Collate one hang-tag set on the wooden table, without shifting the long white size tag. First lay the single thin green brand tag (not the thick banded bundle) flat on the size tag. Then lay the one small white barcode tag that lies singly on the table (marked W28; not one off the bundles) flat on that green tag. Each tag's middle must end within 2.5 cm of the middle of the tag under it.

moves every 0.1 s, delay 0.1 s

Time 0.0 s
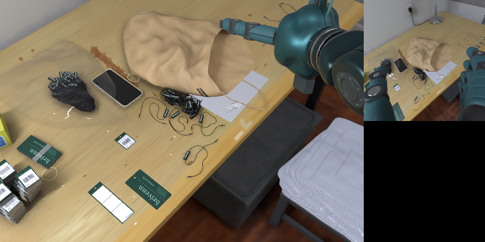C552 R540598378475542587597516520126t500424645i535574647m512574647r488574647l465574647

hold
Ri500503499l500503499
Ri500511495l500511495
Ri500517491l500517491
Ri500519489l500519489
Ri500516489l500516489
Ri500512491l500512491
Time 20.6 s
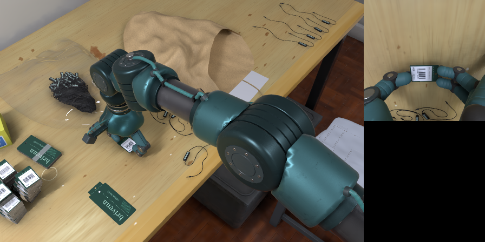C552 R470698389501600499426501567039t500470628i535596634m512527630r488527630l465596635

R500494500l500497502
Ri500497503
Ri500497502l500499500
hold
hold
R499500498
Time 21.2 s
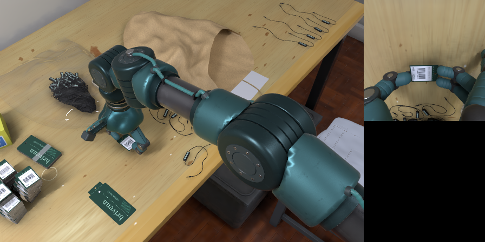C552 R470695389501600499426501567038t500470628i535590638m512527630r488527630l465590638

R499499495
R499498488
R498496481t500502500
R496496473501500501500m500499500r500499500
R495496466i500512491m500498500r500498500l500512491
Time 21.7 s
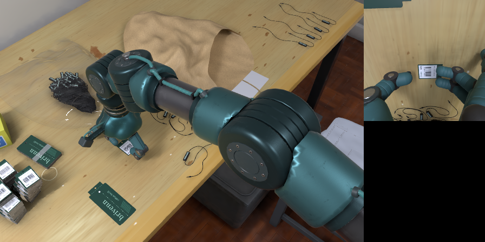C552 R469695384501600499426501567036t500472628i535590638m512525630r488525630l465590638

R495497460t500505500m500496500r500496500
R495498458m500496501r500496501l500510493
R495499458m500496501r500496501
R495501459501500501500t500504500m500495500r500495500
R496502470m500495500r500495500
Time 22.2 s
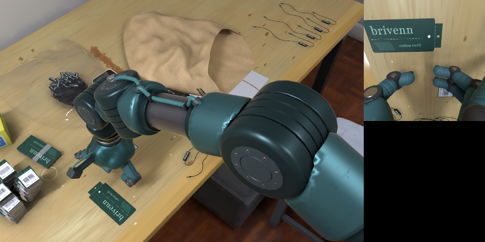C552 R466694364500600500426499567027t500475629i535602629m512521631r488521631l465603629

R498501485t500503500m500495500r500495500
Rt500504500m500495500r500495500
Rt500504500m500495500r500495500
Rt500505499m500495500r500495500
Rt500505499m500495500r500495500
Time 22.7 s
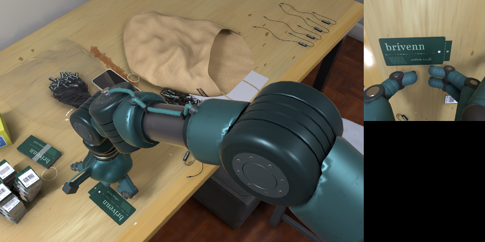C552 R465694358499600501426498567015t500480629i535602629m512513631r488513631l465603629

R500500500t500505499m500495500r500495500
Rt500505500m500495500r500495500
Rt500505500m500495500r500495500
Rt500505500m500496500r500496500
R500499501t500501500m500505500r500505500
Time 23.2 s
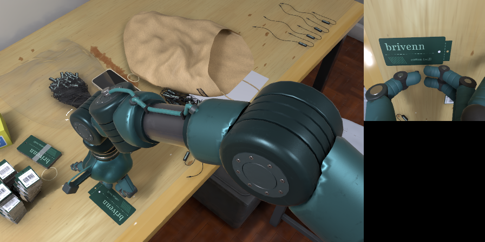C552 R465694358499600501426498567002t500485629i535602629m512506631r488506631l465603629

R500495505t500496499m500510500r500510500
R501491513t500492499m500513500r500513500
R502490527t500489501m500513500r500513500
R503493539499500499500t500488501m500512500r500512500
R504498546t500487501m500511500r500511500
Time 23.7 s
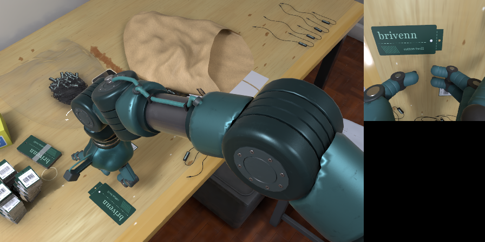C552 R466691365499600501426498567022t500480629i535602629m512520631r488520631l465603629

R504503546
R503506543500499499500
R503508538
R502509527t500498500
R501508516499500500500t500499500
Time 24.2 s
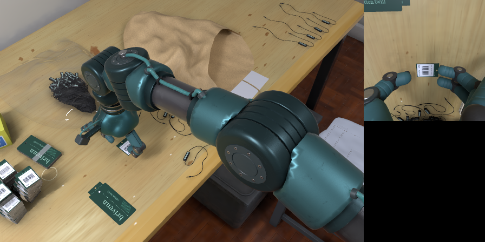C552 R468692385501600500425501566041t500470629i535602629m512528631r488528631l465603629

R500505506
hold
hold
hold
R501506499
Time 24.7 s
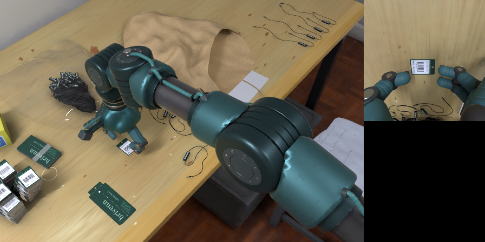C552 R468694389501600499425501566042t500468629i535602629m512529631r488529631l465603629

R502511498
R501513499
R500511500
R500511500
R500510500
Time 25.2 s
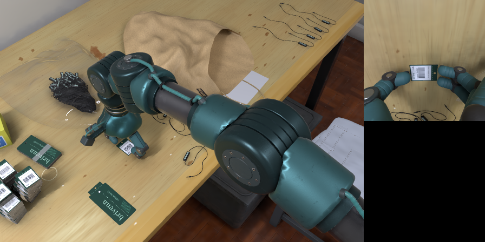C552 R469699389501600499425501566042t500468629i535602629m512528631r488528631l465603629

R501509499t500500499m500501500
Rr500501501
hold
Rt500501501m500502502r500502502
Rl500499500
Rt500504501m500498502r500498502
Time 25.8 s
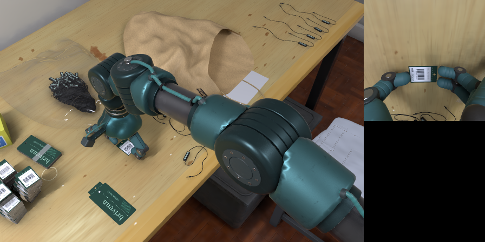C552 R468700389500600500425500566042t500468628i535602629m512528629r488528629l465603629

Rt500505500m500496501r500496501
hold
Rt500502501m500499501r500499501
Rt500501500i500499501l500500501
Ri500495504l500498502
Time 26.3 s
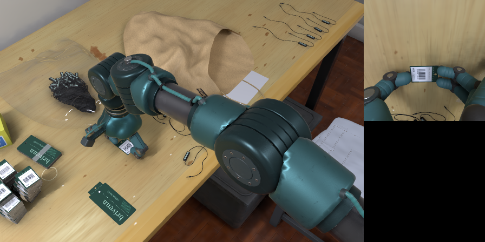C552 R468700389500600500425500566039t500470628i535602629m512527630r488527630l465602629

R501506499i500494505m500499500l500496504
R501502499t500502500i500494505l500494505
R501497499l500494505
R501494499i500494505m500499500r500499500l500494505
R501491499i500494505m500498500l500494505
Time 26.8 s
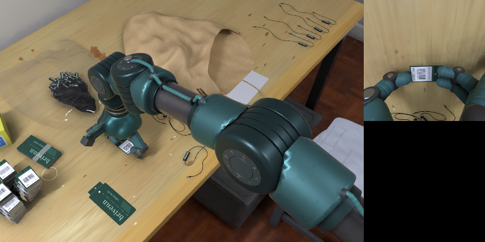C552 R468699389500600499425501566039t500470628i535598633m512527630r488527631l465599632

R501490500i500495503r500498499l500494505
R500491500i500498501
R500496500i500499500l500498501
Ri500499501l500502499
Rl500501499
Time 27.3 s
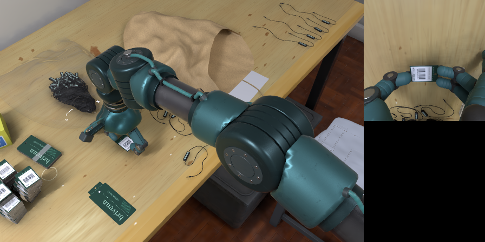C552 R469695389501600499425501566038t500470628i535592637m512527630r488527630l465592637

Rl500499500
hold
Rl500498501
hold
R500499497
R499499492
R498497485501500501500
R498497479
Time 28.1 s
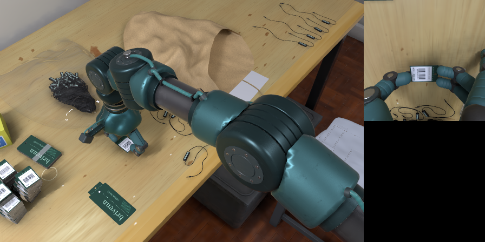C552 R469695388501600499425501566038t500470629i535591638m512527630r488527630l465591638

R497495471
R495497464
R494496459501500500500
R495499457
R496499458501500501500
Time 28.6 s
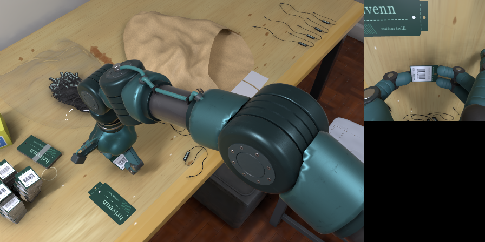C552 R466694372500600500425500566038t500470629i535591638m512527630r488527630l465591638

R496502462
R496503467
R496506472
R497507479500500501500
R498508485
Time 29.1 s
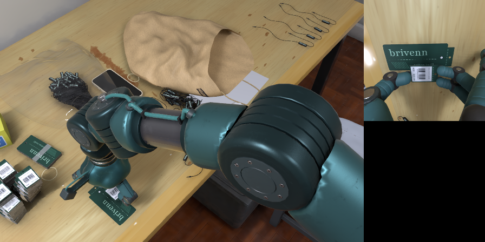C552 R464695354499600501425498566038t500470629i535591638m512527630r488527630l465591638

R499508491
R499506496
hold
hold
R501500500
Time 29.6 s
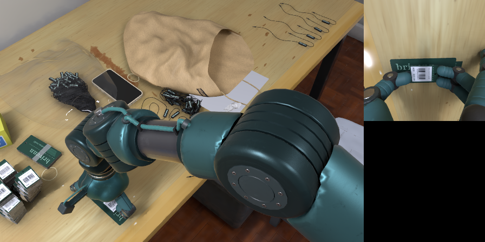C552 R464698350498600501425498566038t500470629i535591638m512527630r488527630l465591638

hold
R500500500
R500501500t500501500m500499500r500499500
R500502500t500499500m500501500r500501500
hold
R500500500t500500499m500500499r500500499
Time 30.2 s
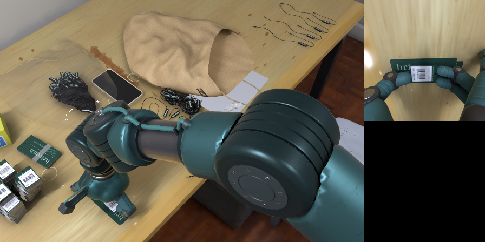C552 R464698350498600501425498566038t500470629i535591638m512527630r488527630l465591638

R500497500t500499500m500501500r500501500
R500494500
R501485500502500503500t500495501i500502499m500505501r500505501l500502499
R503474498504500507500t500492505i500507495m500508505r500508505l500507495
R509462494507500511500t500489510i500508494m500507508r500507508l500508494
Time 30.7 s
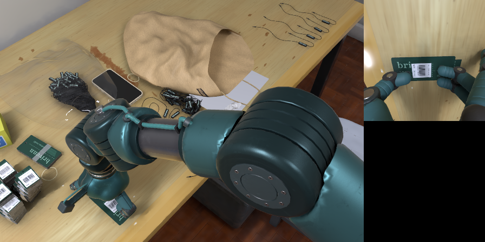C552 R464696350497600502425496566042t500469628i535592638m512529630r488529630l465592637

R516454490509500514500t500490512i500505496m500510512r500510512l500508494
R526452484510500516500t500490511i500504497m500510511r500510511
R534458479510500516500i500504496m500508508r500508508l500503497
R540466475510500516500
R540475474510500517500i500504496m500501501l500501499
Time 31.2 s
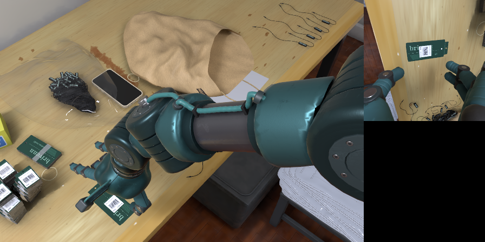C552 R473675344473595517429469563072t500454643i535599632m512545646r488545645l465602630

R535484478509500515500i500504496l500504496
R524491485507500512500t500501500i500504496l500504496
R513496492505500508500t500500499l500504496
Rt500500499l500502498
R501500499t500499500
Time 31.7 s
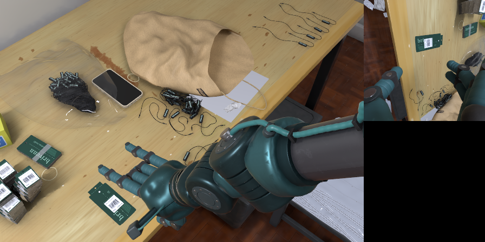C552 R487667335452582530440444557075t500452644i535598633m512546647r488546647l465600632

Rt500500501i500504496
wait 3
Ri500504496l500503498
hold
Ri500506494l500504496
Rl500502498
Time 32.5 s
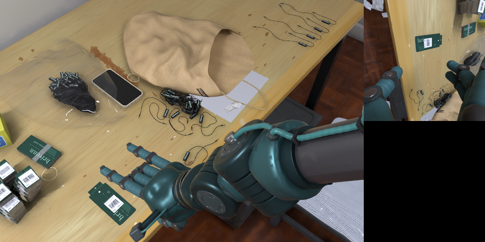C552 R487667335452582531440444557075t500452645i535598633m512546647r488546647l465600632

hold
Ri500504496
hold
hold
hold
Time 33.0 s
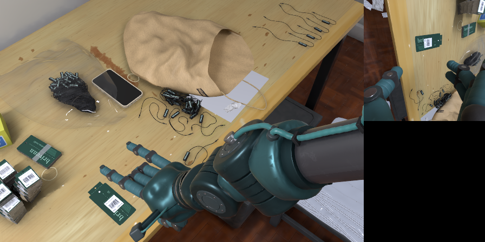C552 R487667335452582531440444557075t500452645i535599633m512546647r488546647l465602629

hold
Ri500504496
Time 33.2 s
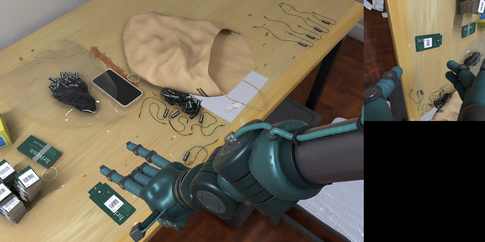C552 R487667335452582531440444557075t500452645i535599633m512546647r488546647l465602629

hold
hold
Ri500504496
hold
hold
Ri500504496
hold
hold
Ri500506494
hold
hold
Ri500504496
hold
hold
hold
hold
Ri500504496
hold
hold
hold
Ri500504496
hold
hold
hold
Ri500504496
hold
hold
hold
Ri500504496
hold
hold
hold
Ri500504496
hold
hold
hold
Ri500504497
hold
hold
Ri500504496
hold
Ri500504497
Ri500502498
Ri500503497
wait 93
done
